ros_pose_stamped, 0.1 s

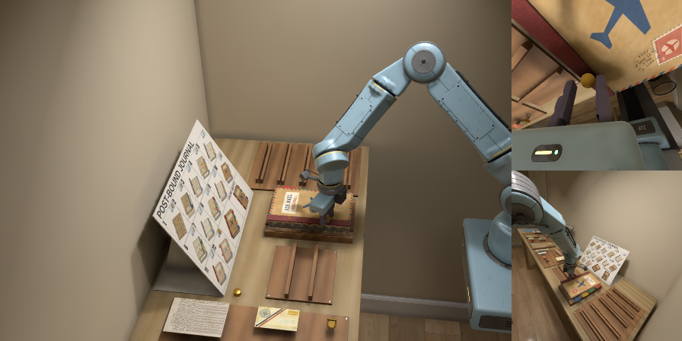R 543 -75 71, -1 1 -100, -40 -91 -1, 31. Base. Camera 455 1249 1240, 17 -78 -61, -98 -17 -5
pose: {position: {x: 0.5429, y: -0.0745, z: 0.0707}, orientation: {x: -0.978, y: 0.207, z: 0.004, w: 0.003}}
gripper: {position: 0.0307}
base: {forward: 0.0000, left: 0.0000, turn_left: 0.000}

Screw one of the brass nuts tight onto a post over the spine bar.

pose: {position: {x: 0.5479, y: -0.0744, z: 0.0717}, orientation: {x: -1.000, y: 0.016, z: 0.003, w: 0.007}}
gripper: {position: 0.0000}
base: {forward: 0.0000, left: -0.0003, turn_left: 0.000}
